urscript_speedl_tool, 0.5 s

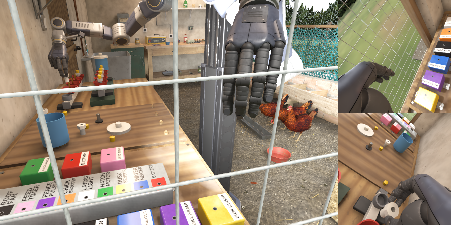R -495 209 1034, 0 100 0, 22 0 -97, 22, tips 15 29 124, 23 66 125, 6 66 125, -10 43 56, -22 42 51. L 108 111 342, 0 100 0, 37 0 93, 96, tips 15 12 123, 21 -106 124, 4 -106 125, -13 -107 122, -28 -104 102. Base. Camera 1221, -1 38 93, 100 2 0

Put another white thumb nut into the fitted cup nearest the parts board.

speedl(in_tool([-0.006, -0.084, 0.008, 0.00, 0.00, -0.38]), a=5) # right
rq_move(235) # right
set_thumb([0.001, -0.008, 0.002]) # right
set_index([0.002, 0.005, 0.002]) # right
set_middle([0.000, 0.005, 0.002]) # right
set_ring([0.000, 0.000, 0.000]) # right
set_little([0.000, 0.000, 0.000]) # right
speedl(in_tool([0.001, 0.000, 0.000, 0.00, 0.00, 0.00]), a=5) # left
rq_move(0) # left
set_thumb([0.000, 0.000, 0.000]) # left
set_index([0.000, 0.000, 0.000]) # left
set_middle([0.000, 0.000, 0.000]) # left
set_ring([0.000, 0.000, 0.000]) # left
set_little([0.000, 0.000, 0.000]) # left
set_base([0.000, 0.000, 0.000])
